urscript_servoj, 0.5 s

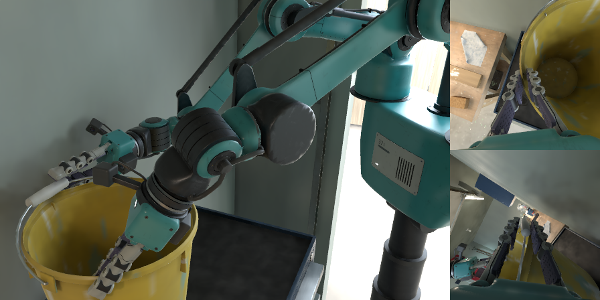R joints -5 78 136 94 30 -23, 916 31 1242, 82 57 3, 21 -26 -94, 25. L joints 13 64 112 21 61 -35, 877 294 1215, 54 -19 -82, -30 -95 2, 9. Torso joints 453. Camera 891 794 1652, -32 -83 -45, -93 36 0
servoj([-0.0922, 1.3642, 2.3655, 1.6339, 0.5208, -0.3951]) # right
rq_move(200) # right
servoj([0.2275, 1.1238, 1.9596, 0.3583, 1.0584, -0.6175]) # left
rq_move(234) # left
set_torso([0.453])

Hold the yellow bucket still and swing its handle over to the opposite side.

servoj([-0.1125, 1.4213, 2.4121, 1.5618, 0.4272, -0.0768]) # right
servoj([0.2218, 1.1174, 1.9678, 0.3371, 1.0461, -0.6142]) # left
rq_move(255) # left
